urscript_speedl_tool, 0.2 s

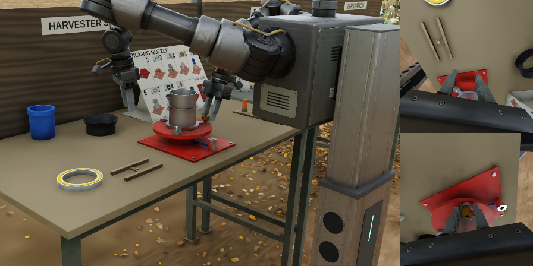R 48 472 1569, -25 95 -19, 62 0 -78, 31. L -209 392 1389, 14 99 7, -43 0 90, 42. Base. Camera 565, 1 33 95, 100 -3 0

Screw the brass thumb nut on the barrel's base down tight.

speedl(in_tool([0.007, 0.003, -0.002, 0.00, 0.00, 0.00]), a=5) # right
rq_move(185) # right
speedl(in_tool([-0.002, 0.000, 0.000, 0.00, 0.00, 0.00]), a=5) # left
rq_move(157) # left
set_base([0.000, 0.000, 0.00])
